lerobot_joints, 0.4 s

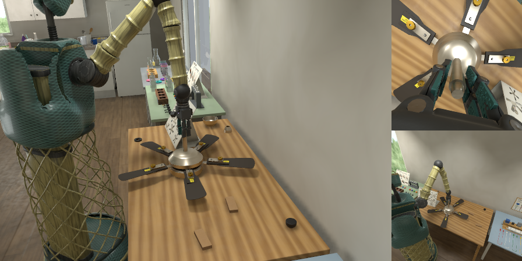R joints 154 34 -62 132 -128 12 -85, 239 -654 1000, 0 0 -100, 55 83 0, 34. Torso joints 786. Base. Camera -1208 -1509 1708, 81 44 -39, 46 -89 -4
{"j1.pos": 153.6, "j2.pos": 33.7, "j3.pos": -62.0, "j4.pos": 132.0, "j5.pos": -127.5, "j6.pos": 11.5, "j7.pos": -85.2, "grip.pos": 30, "t1.pos": 785.9, "forward.pos": 0.0, "left.pos": 0.0, "turn_left.pos": 0.0}

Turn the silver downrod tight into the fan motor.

{"j1.pos": 158.6, "j2.pos": 35.8, "j3.pos": -62.4, "j4.pos": 132.1, "j5.pos": -151.0, "j6.pos": 8.2, "j7.pos": -115.0, "grip.pos": 30, "t1.pos": 785.9, "forward.pos": 0.0, "left.pos": 0.0, "turn_left.pos": 0.0}
